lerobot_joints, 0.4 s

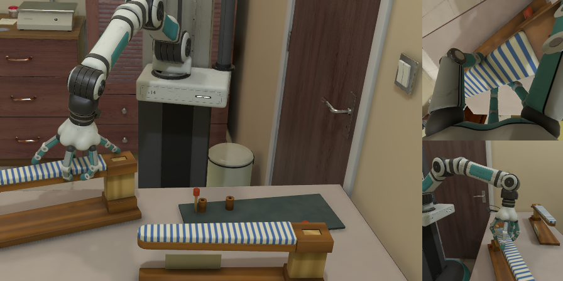R joints 8 52 57 -12 75 -33, 727 -145 963, -10 -19 -98, 87 46 -18, 59, tips 0 -40 147, 118 -41 123, 16 33 145, -18 32 145, -93 -33 142. Torso joints 652. Base. Camera 1856 263 1629, -90 -5 -44, -8 99 6
{"j1.pos": 8.0, "j2.pos": 51.9, "j3.pos": 57.2, "j4.pos": -12.3, "j5.pos": 75.5, "j6.pos": -33.0, "grip.pos": 37, "thumb_x.pos": 0.0, "thumb_y.pos": -39.5, "thumb_z.pos": 147.1, "index_x.pos": 118.1, "index_y.pos": -40.8, "index_z.pos": 122.6, "middle_x.pos": 15.8, "middle_y.pos": 32.7, "middle_z.pos": 145.3, "ring_x.pos": -18.0, "ring_y.pos": 31.7, "ring_z.pos": 145.5, "little_x.pos": -93.4, "little_y.pos": -32.6, "little_z.pos": 142.0, "t1.pos": 651.5, "forward.pos": 0.0, "left.pos": 0.0, "turn_left.pos": 0.0}

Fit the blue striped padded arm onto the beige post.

{"j1.pos": 7.8, "j2.pos": 51.7, "j3.pos": 57.6, "j4.pos": -12.8, "j5.pos": 75.0, "j6.pos": -32.5, "grip.pos": 38, "thumb_x.pos": 0.0, "thumb_y.pos": -40.6, "thumb_z.pos": 147.1, "index_x.pos": 117.0, "index_y.pos": -40.5, "index_z.pos": 123.6, "middle_x.pos": 15.8, "middle_y.pos": 33.8, "middle_z.pos": 145.3, "ring_x.pos": -18.9, "ring_y.pos": 31.7, "ring_z.pos": 145.5, "little_x.pos": -92.9, "little_y.pos": -32.2, "little_z.pos": 142.0, "t1.pos": 651.7, "forward.pos": 0.0, "left.pos": 0.0, "turn_left.pos": 0.0}
